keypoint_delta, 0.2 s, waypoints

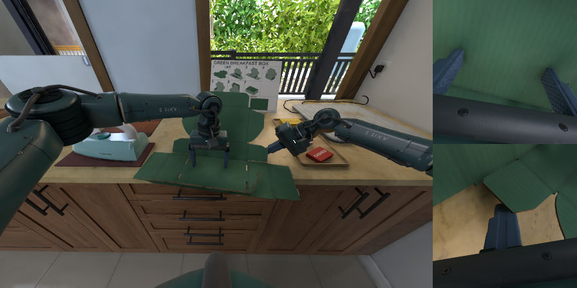R 187 343 425, -67 71 19, -68 -70 20, 0. L -24 352 370, -1 100 -6, -100 0 6, 99. Base. Head 0 36. Camera 1267, 0 59 81, 100 0 0

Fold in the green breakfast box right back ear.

R481483476519513507517515509 L501513499494499498503502497 B500500500
